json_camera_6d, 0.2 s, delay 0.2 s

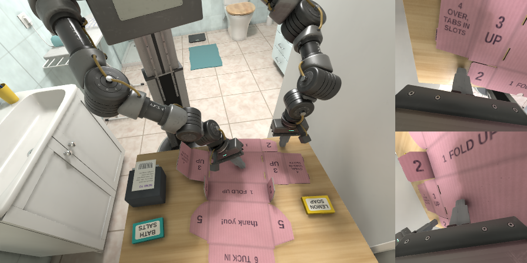R 167 126 696, 67 58 47, -73 40 55, 0. L 338 47 730, 12 64 76, -99 3 13, 0. Base. Camera 645, -12 -64 -76
{"right": {"position": [0.167, 0.126, 0.696], "rotation": [-0.137, 0.708, -0.693, -0.734, 0.397, 0.551], "gripper": 0.000}, "left": {"position": [0.338, 0.047, 0.730], "rotation": [-0.057, 0.765, -0.641, -0.991, 0.034, 0.128], "gripper": 0.000}, "base": [0.000, 0.000, 0.000]}

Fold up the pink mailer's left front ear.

{"right": {"position": [0.167, 0.133, 0.702], "rotation": [-0.136, 0.706, -0.695, -0.743, 0.392, 0.543], "gripper": 0.000}, "left": {"position": [0.339, 0.056, 0.735], "rotation": [-0.079, 0.766, -0.638, -0.990, 0.016, 0.142], "gripper": 0.000}, "base": [0.000, 0.000, 0.000]}
